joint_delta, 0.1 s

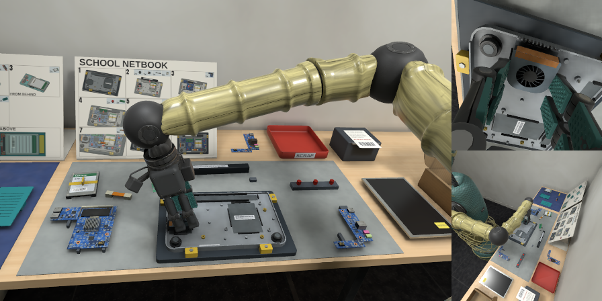R joints 101 18 75 105 -80 -95 8, 635 47 55, -6 -30 -95, 97 -24 1, 49. Torso joints 544. Camera 135 186 540, 78 -35 -52, -36 -93 8

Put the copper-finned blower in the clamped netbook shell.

R499500498501498502501491
